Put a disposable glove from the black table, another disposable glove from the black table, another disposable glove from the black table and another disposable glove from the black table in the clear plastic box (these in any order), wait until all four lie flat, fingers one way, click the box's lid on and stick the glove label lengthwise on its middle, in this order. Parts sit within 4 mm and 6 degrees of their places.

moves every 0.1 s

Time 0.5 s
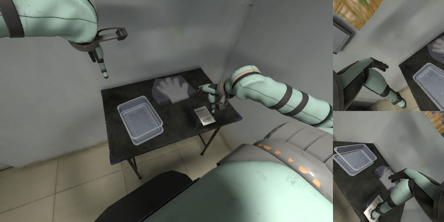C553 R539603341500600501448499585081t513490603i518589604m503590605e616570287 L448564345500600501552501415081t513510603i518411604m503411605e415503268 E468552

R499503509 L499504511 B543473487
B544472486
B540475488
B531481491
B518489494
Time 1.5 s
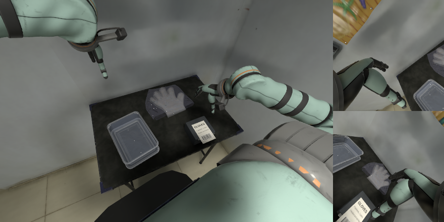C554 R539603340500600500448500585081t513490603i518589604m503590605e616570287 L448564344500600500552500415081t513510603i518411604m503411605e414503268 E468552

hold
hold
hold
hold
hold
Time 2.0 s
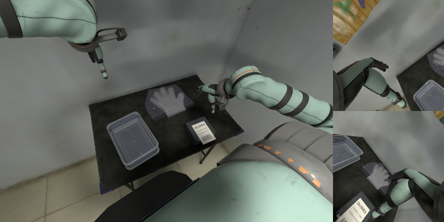C554 R539603339500600500448500585081t513490603i518589604m503590605e616570286 L448565344500600500552500415081t513510603i518411604m503411605e414502267 E468552

R496496506500493500500t500504501i500496501m500496500 L498502495501506500500t500496501i500504501m500504500
R492492516500486500500t500510501i500490501m500490500 L497506492502513499500t500490501i500510501m500510500
R487488523500478500500t500511501i500488501m500488500 L494510487504519499500t500489501i500512501m500512500
R483485527500472500500t500513500i500488500m500488500e489489532 L492513482505525499500t500487500i500512500m500512500
R482483529500470500500t500511500i500489500m500488500e484491536 L492513478505528499500t500489500i500511500m500512500
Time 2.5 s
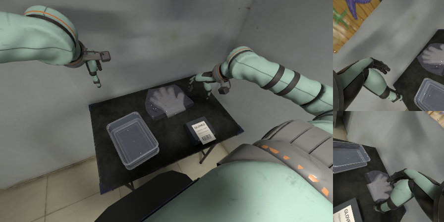C554 R533598351501600499420501560060t513503605i518575606m503576605e613565296 L446570337502600506520506402060t513497605i518425606m503424605e401507260 E468552

R482482530501469500500i500495500m500492500e480493537 L492513477505528498500i500505500m500508500
R483482531501469501500t500512500i500493500e475497538 L492514478505529498500t500488500i500507500
R484483531500469501500t500502500i500499500e469501539 L492514479505529498500t500498500i500501500
R483484531501469500500t500504500i500497500m500498500e464503539 L492514480505529498500t500496500i500503500m500502500
R482483531501470500500t501519496i500487498m500491498 L493514480505529499500t501481496i500513498m500509498
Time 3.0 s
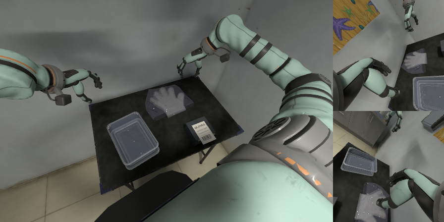C554 R524590369501600499400501504043t513512605i518568606m503569605e598563319 L442578327510599513466515407044t513488605i518432606m503431605e383520247 E468552

R482483530501470501500t500501500i500498500m500498500 L492515479505529499500t500499500i500502500m500502500
R483482529501471501500t500496500m500499500 L491514480505528498500t500504500m500501500
R486485523501476500500 L492514480505528498500
R490489515501483500500t500495500 L493513481505527498500
R495493507501492500500 L495510484504522498500t500502500
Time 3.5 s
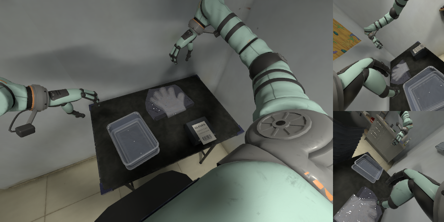C554 R517583382499600499408499460041t513512604i518566606m503566605e576559335 L439587317519597515425524438042t513488604i518434606m503434605e375535236 E468552

L497506488503516498500
L499503493501509499500
hold
hold
hold
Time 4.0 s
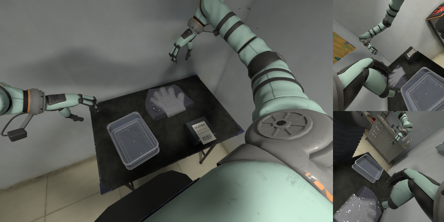C554 R517583383500600500408499460041t513512604i518566606m503566605e574558336 L438588315522597514419526448042t513488604i518434606m503434605e374543235 E468552

hold
hold
R500497497 L500498497
R500496497 L500497497
hold
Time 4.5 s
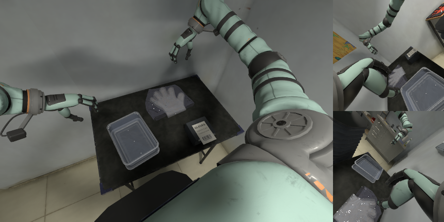C554 R517582382500600500408500460041t513512604i518566606m503566605e575558336 L438588314522597514419526447042t513488604i518434606m503434605e374542234 E468552

hold
hold
R499500498 L500500499
R499503498e499504501 L500503499e500511501
R500508499e500507502 L500508498e499521500
R500513499e501512502 L499514498e498528500
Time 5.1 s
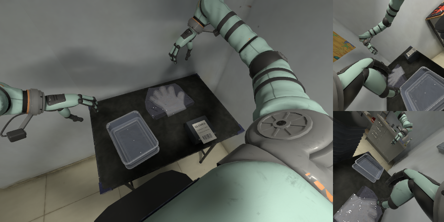C554 R517583382500600500408500460041t513512604i518566606m503566605e575557335 L438588314522597514419526447042t513488604i518434606m503434605e374544234 E468552

R500516499e501516503 L499517499e498531501
R500521499500500499500e501519503 L500522499e498533502
R500524499e501521503 L500524499e498533502
R500522498e502521502 L500522499500500500500e498530503
R500517498e502518503 L500518499e497525503
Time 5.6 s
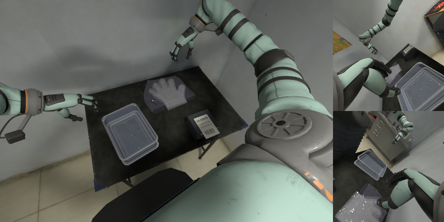C556 R519585378501600500408501460041t513512604i518566606m503566605e579556332 L440590310522597514419526447042t513488604i518434606m503434605e375550231 E468552

R500518499e501519503 L500518498e497526503
R499518498e500519504 L500518498e497526503
R500517498e501519503 L500519499e497525503
R500517499e501518503 L500518499e497524504
R500517499e501518504 L500516499499500499500e496523504
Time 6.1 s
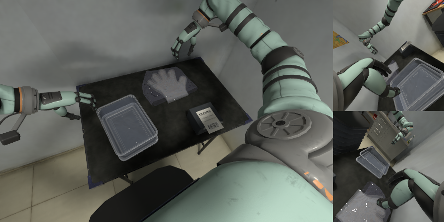C558 R522583374501600500408500460041t513512604i518566606m503566605e584554329 L443589306522597514419526447042t513488604i518434606m503434605e375551228 E468552

R500518499e501519504 L500518499e496524504
R500518499e501519504 L500518498500500500500e496524504
R500518498e501519504 L500518498e496524503
R500517498e501519504 L500517499e496523504
R500516498e501518504 L500517499e496523504
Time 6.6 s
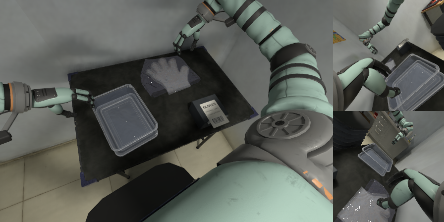C560 R526582368501600500408501460041t513512604i518566606m503566605e590552325 L447587301522597513419526447042t513488604i518434606m503434605e376551225 E468552

R500515498e501517504 L500516498e495523504
R500517499e501518504 L500517498e495524504
R500519499e501519504 L500519499e495525505
R500517498e501518504 L500518499e495524505
R500515498e501517504 L500516499e495523505
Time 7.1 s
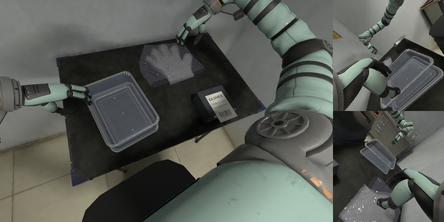C563 R530579362501600500408500461041t513512604i518566606m503566605e596548319 L451584295522597513419526448042t513488604i518434606m503434605e377550221 E468552

R500515498e501516504 L501516498e495523505
R501514498e501515504 L500514498501500500500e495522505
R501509498e502513504 L500509498e494520506
R500503498 L501504498e496513506
R500499498 Le499506503
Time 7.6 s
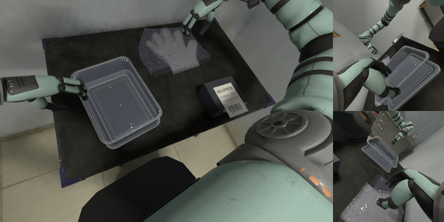C566 R534572356501600500408500462041t513512604i518566606m503566605e602542313 L455577289522597514418526449042t513488604i518434606m503434605e377548218 E468552

R501497498501500501500 L500497498
L501499497500500500500
hold
hold
E504498
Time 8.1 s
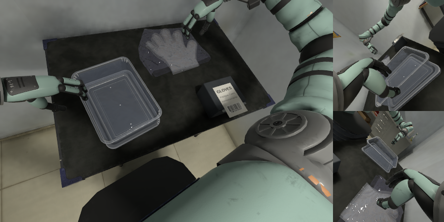C565 R534572356500600501408500462041t513512604i518566606m503566605e602542314 L454577290522597514418526449042t513488604i518434606m503434605e376549219 E468552

E519487
E539473
E548466
E539473
hold
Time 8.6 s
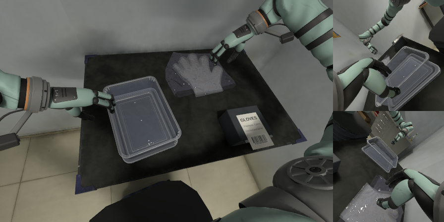C560 R557573344500600501402500479041t513512604i518566606m503566605e615543291 L466579294524597509410526464042t513488604i518434606m503434605e376550238 E479545

hold
hold
R500499498
hold
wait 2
Re499492502
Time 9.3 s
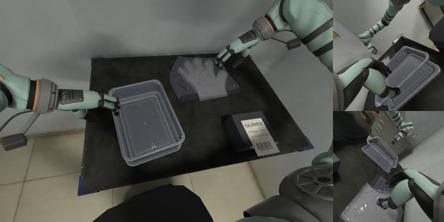C560 R559574343500600500402500481041t513512604i518566606m503566605e616543288 L467579294525597509410526466042t513488604i518434606m503434605e377550240 E480544

Re500481500
Re500479499
Re498480501
Re498483502
R500498499500500500500e498488502
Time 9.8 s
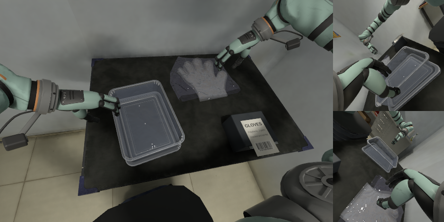C560 R559574343500600500402500481041t513512604i518566606m503566605e617532287 L467579294525597509410526466042t513488604i518434606m503434605e377550240 E480544

Re498496502
hold
hold
hold
hold
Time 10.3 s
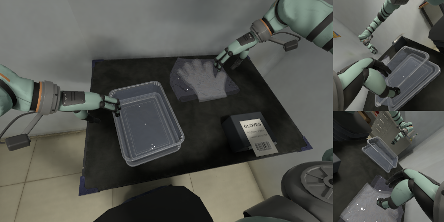C559 R558575344500600500402500481041t513512604i518566606m503566605e616531288 L467580295525597509410526466042t513488604i518434606m503434605e377551240 E480544

L501506500t500495500i500505500m500505500
L504514501
L505517501t500495500i500506500
L505518501t500496500i500506500m500504500
L505519501t500496500i500506500m500504500
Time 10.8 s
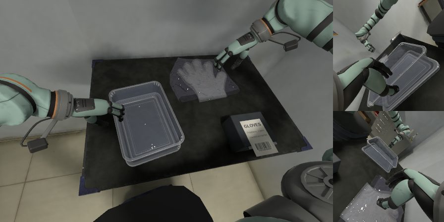C559 R558575344500600500402500481041t513512604i518566606m503566605e616531287 L469589296525597509410526466030t513482604i518441606m503440605e378556242 E480544

L505519501501500501500t500496500i500506500m500504500
L505518501t500496500i500506500m500504500
L504515501t500496500i500506500m500504500
L502508500t500496500i500506500m500504500
Lt500496500i500507499m500504500
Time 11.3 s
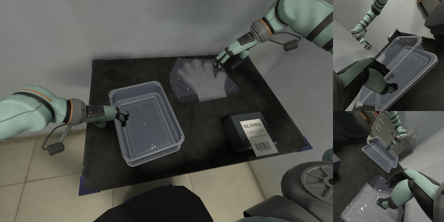C559 R558575344500600500402500481041t513512604i518566606m503566605e616531287 L471597297524597509409526466017t513477605i518450606m503446605e381562243 E480544

Lt500496500i500507499m500504500
Lt500495500i500506500m500504500
Lt499495500i500504500m500505500
Lt499495500i500504500m500505500
Lt500495500m500505500
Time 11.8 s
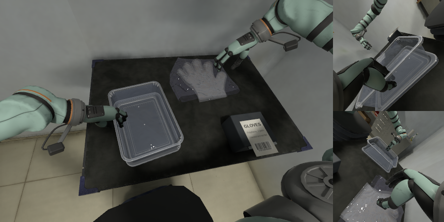C559 R558575344500600500402500481041t513512604i518566606m503566605e616531287 L471597297524597509409526466004t512470605i518457606m503453605e381562243 E480544

Lt500495500m500505500
Lt500499500i500501500m500505500
Lt500496499i499504499m500500499
Lt501492497i499507497m500500499
hold
L501499498t501490497i499508497m500502499
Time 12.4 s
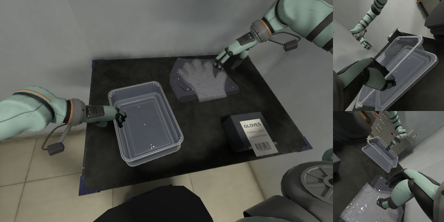C559 R558575344500600500402500481041t513512604i518566606m503566605e616531287 L471597297524597509409526466000t513468605i518458605m503456604e381562243 E480544

L507498492500504500500t501486496i499511496m500503499
L513498485500507500500t501486495i499512495m500504499
L519498482500508499500
L523498484500508499500m500502499
L526499491
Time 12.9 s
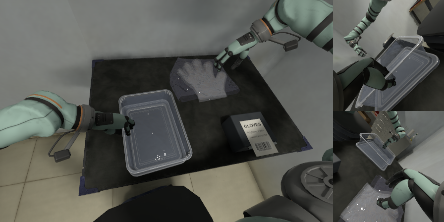C559 R558575344500600500402500481041t513512604i518566606m503566605e616531288 L479597290525597506406526477000t513468605i519458605m503457605e384564246 E480544

L527499498500500500500
L523498501
L517498501
L513498501
R499498498 L510497500
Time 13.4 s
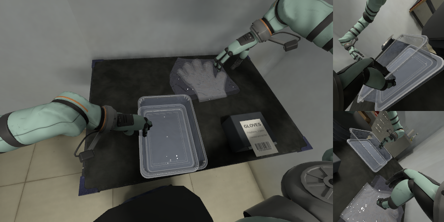C559 R558575344500600500402500481041t513512604i518566606m503566605e616531287 L491597290525597506406526477000t512468605i519459605m503456605e391567254 E480544

L505489499501499500500t502486495m501504498e503499508
L500481499
L497477499500499500500
L494476500
L485482502500499499500
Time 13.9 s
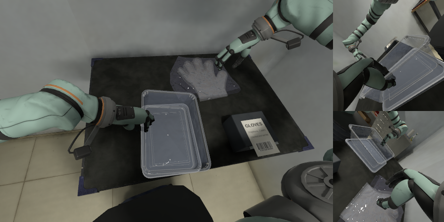C560 R559574343500600500402500481041t513512604i518566606m503566605e616530287 L491587290524597507407525475000t512468605i519459605m504455605e391560257 E480544

L475488505
L466494508500499500500
L460497510
L458499510500499500500
L458499510
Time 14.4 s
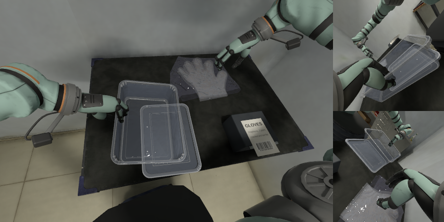C560 R559574343500600500402500481041t513512604i518566606m503566605e616530287 L473584295525597508407526473000t512468605i519459605m504455605e381555245 E480544

L459499510t503485495m500505497
L459499510500499500500
L458499510
L459499510500499500500
L465504509
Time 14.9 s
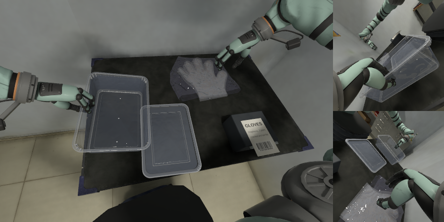C560 R559574343500600500402500481041t513512604i518566606m503566605e617530287 L449584302525596508408526472000t512468605i519459605m504455605e375554235 E480544

L472511507
L484519503
L495524500t504485494i497510496
L499520499
L500513499
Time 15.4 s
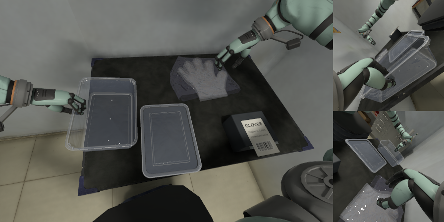C560 R559574343500600500402500481041t513512604i518566606m503566605e617530287 L441595304525597508408526472000t512468605i516458605m504456605e375559232 E480544

L500505499
L500500499i502509497
hold
hold
hold
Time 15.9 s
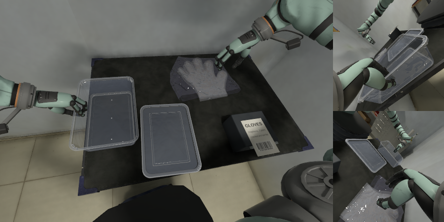C560 R559574343500600500402500481041t513512604i518566606m503566605e617530287 L441596304525597508408526472000t513468605i518459605m504456604e375560232 E480544

hold
hold
L501498499
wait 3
Lt502492497i499505498m500502499
Lt499500500i500499500m500501500
Lt500501500m500499500
Lt500501500i500498501m500498500
Lt501501500i500497501m500497500
